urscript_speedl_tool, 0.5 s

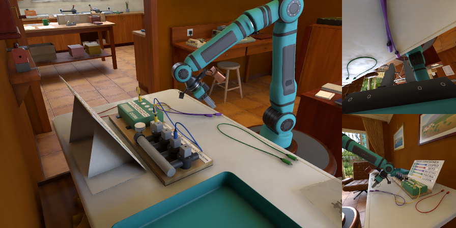R 198 496 1070, 68 73 1, -2 0 100, 24. Camera 558, 0 46 89, 100 1 0

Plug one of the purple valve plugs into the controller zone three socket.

speedl(in_tool([0.021, -0.003, 0.085, 0.00, 0.00, 0.00]), a=5)
rq_move(199)
